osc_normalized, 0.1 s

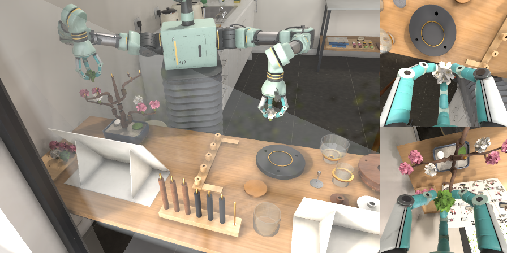R 351 -430 1118, -2 -2 -100, 87 50 -3, 33, tips 0 -24 146, 22 12 146, -22 13 146. L 512 316 957, 0 -1 -100, 40 -91 1, 34, tips 0 25 146, 23 -12 146, -21 -12 146. Base. Camera 1466 24 1577, -82 -4 -57, 1 100 -8

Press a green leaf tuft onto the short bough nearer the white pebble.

[0.000, 0.000, 0.000, 0.000, 0.000, 0.000, 0.74, 0.000, 0.000, 0.000, 0.000, 0.000, 0.000, 0.000, 0.000, 0.000, 0.000, 0.000, 0.000, 0.000, 0.000, 0.000, 0.73, 0.000, 0.000, 0.000, 0.000, 0.000, 0.000, 0.000, 0.000, 0.000, 0.000, 0.000, 0.000]
